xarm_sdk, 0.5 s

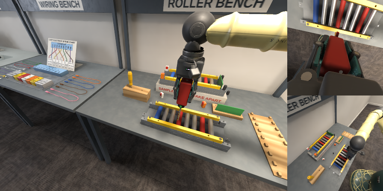R 540 -41 260, -2 -3 -100, -19 -98 3, 42. Base. Camera 134 22 541, 77 20 -61, 25 -97 0
arm.set_servo_cartesian([539.6, -40.6, 259.9, 178.1, 0.7, -11.1])
arm.set_gripper_position(316)
base.move(0.0, 0.0, 0.0)

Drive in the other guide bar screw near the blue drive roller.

arm.set_servo_cartesian([556.7, 84.0, 249.4, 178.6, 0.6, -11.1])
arm.set_gripper_position(241)
